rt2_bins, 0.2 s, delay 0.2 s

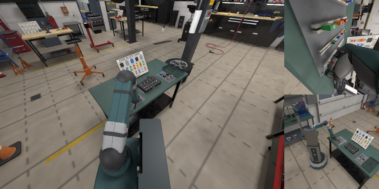R -43 -594 24, -61 -39 -69, 65 -75 -15, 6, tips 18 31 107, 18 61 108, 6 44 67. Base. Head -90 47. Camera -60 93 817, 0 -69 -73, -100 0 0

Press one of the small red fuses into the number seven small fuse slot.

0 128 128 126 128 128 128 248 128 128 128 128 128 128 128 128 128 128 128 128 128 128
